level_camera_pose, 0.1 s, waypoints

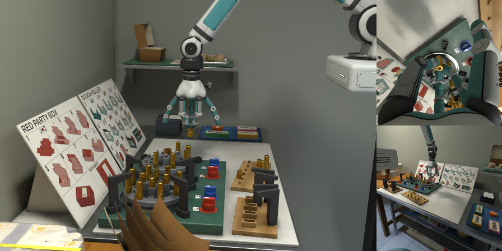R 15 348 1468, 0 100 0, -6 0 -100, 11, tips 0 -14 147, 91 -30 144, 8 11 147, -8 11 146, -89 -29 145. Base. Camera 525, 0 24 97, 100 -2 0
R504587617500600500494500400011t500500500i500500500m500500500r500500500l500500500 B500500500

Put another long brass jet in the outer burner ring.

R486583613500600500494500400000t500510495i498501500m495492495r503495497 B500500501
